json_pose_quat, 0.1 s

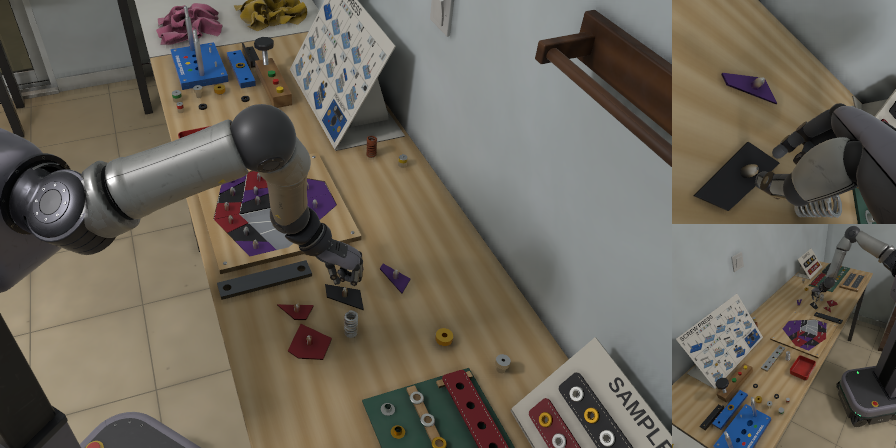R 426 -383 42, 0 0 -100, 42 -91 0, 9, tips 12 24 105, 12 55 106, 5 37 62, -8 34 55. Base. Camera -319 -830 1002, 62 39 -68, 52 -85 -1
{"arm": {"position": [0.426, -0.383, 0.042], "rotation": [0.001, 0.977, 0.215, 0.002], "gripper": 0.009, "thumb": [0.012, 0.024, 0.105], "index": [0.012, 0.055, 0.106], "middle": [0.005, 0.037, 0.062], "ring": [-0.008, 0.034, 0.055]}, "base": [0.000, 0.000, 0.000]}

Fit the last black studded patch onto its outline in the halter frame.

{"arm": {"position": [0.426, -0.383, 0.026], "thumb": [0.013, 0.024, 0.105]}}
